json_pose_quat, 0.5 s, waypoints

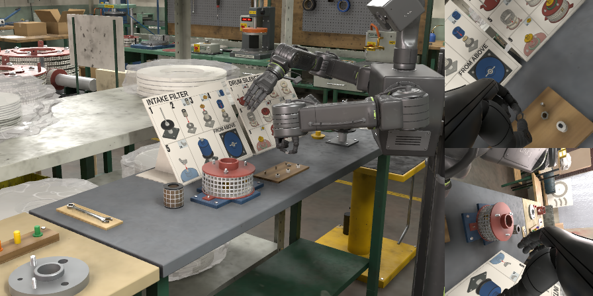R 491 -126 232, 53 -8 -84, 15 99 0, 72, tips 13 -3 104, 18 82 105, 4 81 105, -11 82 102, -23 82 89. L 380 -166 59, 1 0 -100, -80 60 -1, 4, tips 15 -26 90, 15 -49 92, 6 -37 56, -8 -35 51, -18 -34 46. Base. Camera 388 1690 614, 11 -95 -28, -99 -12 1
{"right": {"position": [0.491, -0.126, 0.232], "rotation": [0.281, 0.075, 0.957, -0.022], "gripper": 0.072, "thumb": [0.013, -0.003, 0.104], "index": [0.018, 0.082, 0.105], "middle": [0.004, 0.081, 0.105], "ring": [-0.011, 0.082, 0.102], "little": [-0.023, 0.082, 0.089]}, "left": {"position": [0.380, -0.166, 0.059], "rotation": [0.002, -0.448, 0.894, -0.003], "gripper": 0.004, "thumb": [0.015, -0.026, 0.090], "index": [0.015, -0.049, 0.092], "middle": [0.006, -0.037, 0.056], "ring": [-0.008, -0.035, 0.051], "little": [-0.018, -0.034, 0.046]}, "base": [0.000, 0.000, 0.000]}

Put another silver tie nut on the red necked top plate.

{"right": {"thumb": [0.013, -0.004, 0.104], "index": [0.018, 0.082, 0.104], "middle": [0.004, 0.082, 0.105], "ring": [-0.010, 0.081, 0.102]}, "left": {"position": [0.439, -0.039, 0.100], "rotation": [0.002, -0.509, 0.861, 0.001], "gripper": 0.000, "thumb": [0.015, -0.031, 0.088], "index": [0.016, -0.043, 0.089], "middle": [0.006, -0.038, 0.054], "ring": [-0.009, -0.036, 0.048], "little": [-0.018, -0.034, 0.045]}, "base": [0.000, 0.000, -0.001]}
